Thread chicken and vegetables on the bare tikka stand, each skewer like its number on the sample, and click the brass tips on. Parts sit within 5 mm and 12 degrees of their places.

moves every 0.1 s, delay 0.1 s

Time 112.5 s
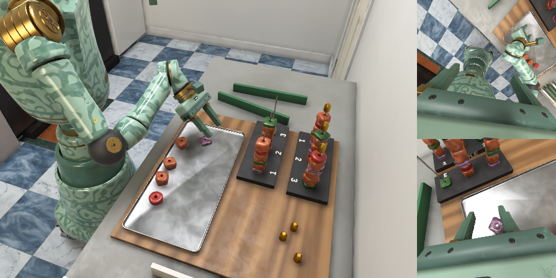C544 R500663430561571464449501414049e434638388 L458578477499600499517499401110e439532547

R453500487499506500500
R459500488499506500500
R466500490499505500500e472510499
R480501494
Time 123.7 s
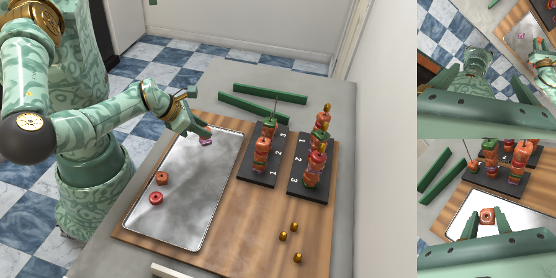C544 R499649417568571518526500404033e420592349 L458578477500600499517500401110e439532547

R543478519500513500500
R543479518500513500500
R544479518500513500500
R544480519500514500500
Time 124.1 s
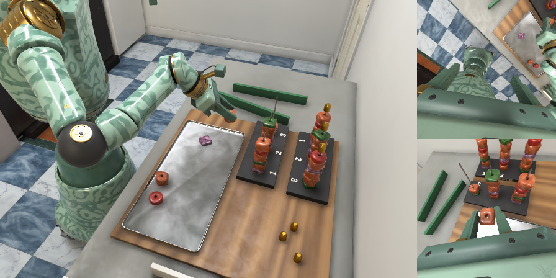C544 R518640425570571506508500400033e435608361 L458578477500600499517500401110e439532547

R544481519500514499500
R544482519500513499500
R543484518500513499500
R541487517499512500500
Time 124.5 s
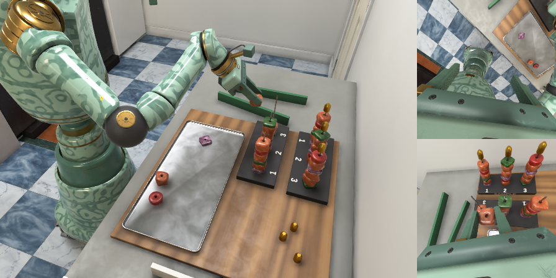C544 R536632433570571493490501401033e453613380 L458578477500600499517500401110e439532547

R535491514499511500500
R528494511500509499500
R516498506
R506500501500502499500
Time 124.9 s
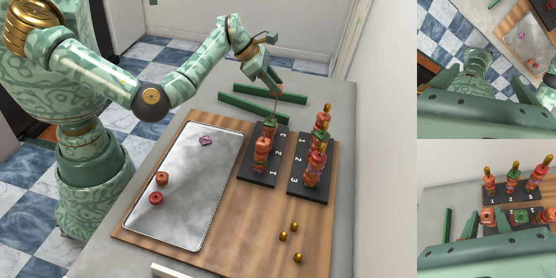C544 R550628439568571483476500403033e464610397 L458578477500600499517500401110e439532547

hold
hold
hold
hold
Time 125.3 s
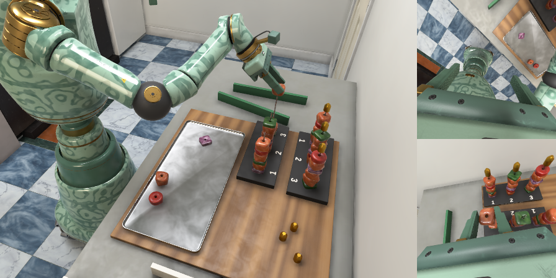C544 R551629439568571483475500403033e464610399 L458578477500600499517499401110e439532547

hold
R500500499
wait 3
R499501500
R499504500
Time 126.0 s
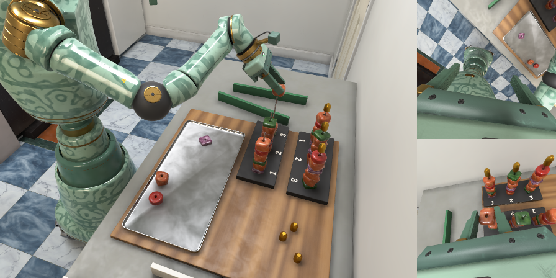C544 R551629438568571483475500403033e464610399 L458578477500600499517499401110e439532547

R499507501
R499509500
R499513500
R499518500
